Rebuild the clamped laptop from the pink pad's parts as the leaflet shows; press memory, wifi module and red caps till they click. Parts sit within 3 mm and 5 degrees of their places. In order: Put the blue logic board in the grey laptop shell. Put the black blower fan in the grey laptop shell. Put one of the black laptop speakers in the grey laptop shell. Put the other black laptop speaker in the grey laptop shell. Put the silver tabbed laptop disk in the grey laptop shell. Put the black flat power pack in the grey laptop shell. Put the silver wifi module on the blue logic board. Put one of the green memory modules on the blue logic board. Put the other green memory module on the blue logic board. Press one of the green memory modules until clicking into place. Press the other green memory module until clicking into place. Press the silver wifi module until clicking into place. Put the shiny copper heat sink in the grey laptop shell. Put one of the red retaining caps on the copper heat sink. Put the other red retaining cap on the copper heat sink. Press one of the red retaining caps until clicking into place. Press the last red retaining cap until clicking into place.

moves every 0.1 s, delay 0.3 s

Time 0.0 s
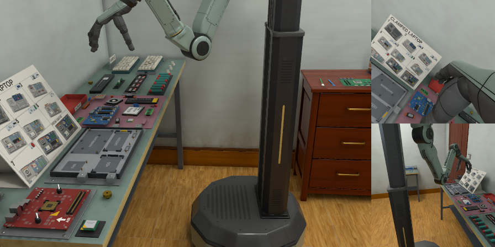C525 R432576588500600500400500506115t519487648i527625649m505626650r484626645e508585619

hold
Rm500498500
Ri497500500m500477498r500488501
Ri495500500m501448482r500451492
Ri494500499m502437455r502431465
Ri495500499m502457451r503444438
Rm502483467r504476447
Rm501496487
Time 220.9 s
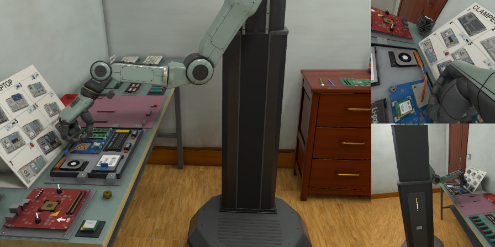C525 R402649544501600500416501446000t522542629i525567631m508554576r487552567e509597579

hold
R501501500
R501502500
R500503500
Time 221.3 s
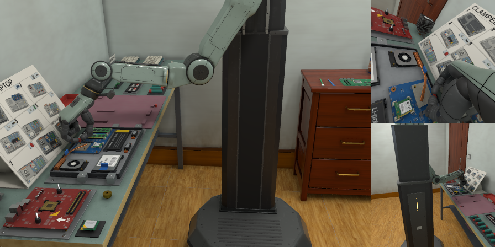C525 R402649544500600500416500446000t523541629i525566631m508554576r487552568e509597579

R500504500
R500503500t501504498i501496497
R500503500i501495497m500500499r500500499
hold
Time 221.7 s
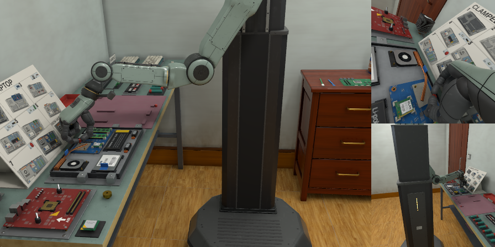C525 R402649544500600500416500446000t523541629i525566631m508554578r487551569e509597579

Rr500501499
Rm500500499
hold
hold
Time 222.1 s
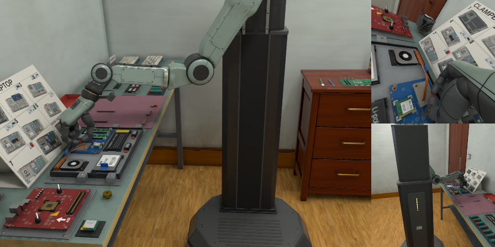C525 R402651544500600500416500446000t523541629i525566631m508554577r487551568e509597579

R500501500t500502499i500498499
Rt500499500i500499500
Ri500501500
Rt500499500
Rt500499500i500502500
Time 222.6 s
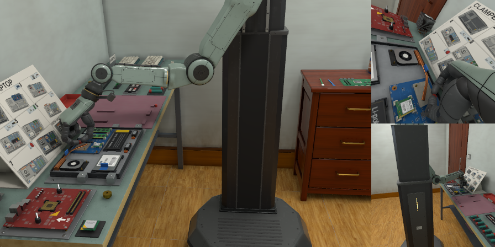C525 R402651544500600500416500446000t523541628i525566631m508554576r487552568e509597579

Rt500499500i500502500
Rt500495500i499505500m500500501r500500501
R501499500t500494500i499508500m500499506r500498505
R501491501t500496500m500500507r500497508
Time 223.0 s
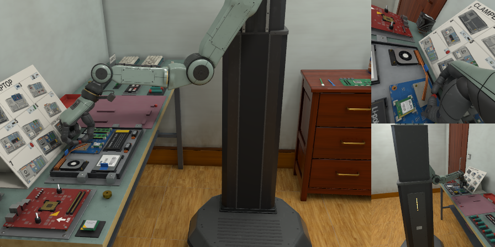C525 R402651544500600500416500446002t523539629i525568631m508554576r487552568e509597579

R503484504500502500500t499500500m500500507r500498508
R509482514500509500500t499502500m500500507r500499506
R518486526500517500500
R525489537500524500500m500500504
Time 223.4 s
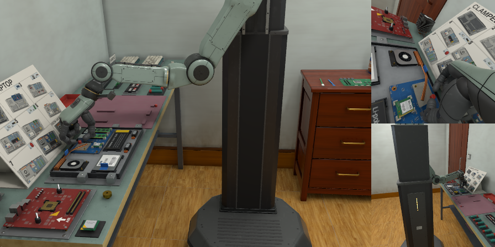C525 R402648545500600500415500447011t523534629i524576631m508553583r487549575e509597579

R530492545500528500500r500500501
R532494549500531500500
R534496551501533499500
R534497552501533499500
